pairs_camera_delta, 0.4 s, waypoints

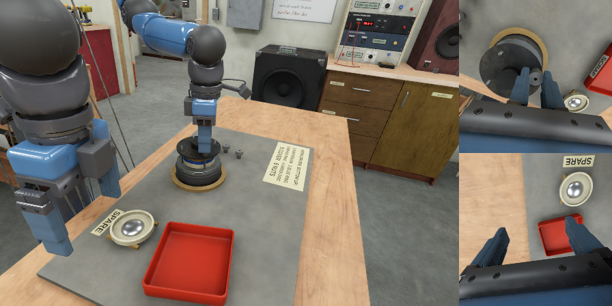R -192 82 337, -7 85 52, 18 -50 85, 94. L -60 -21 604, -7 85 52, 2 52 -85, 23. Base. Camera 1287, 7 -85 -52

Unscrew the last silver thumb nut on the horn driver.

R: position x=+0 y=+0 z=+0 | L: position x=+0 y=+0 z=+0 rotation rx=+3.8 ry=-46.5 rz=-28.5 grip=-22 | base forward=+0 left=+1 turn_left=+0.0
